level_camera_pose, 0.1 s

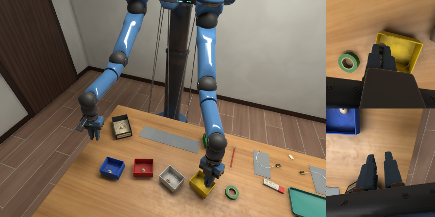R -323 755 566, -4 99 -15, -100 -3 6, 18. L 231 804 361, -1 95 -30, -72 21 67, 7. Camera 909, 2 69 72, 100 -3 0
R419689391496599485400497506018 L558701340499595470428521567007

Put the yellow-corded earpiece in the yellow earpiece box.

R419689392 L555704342499595469458527587005
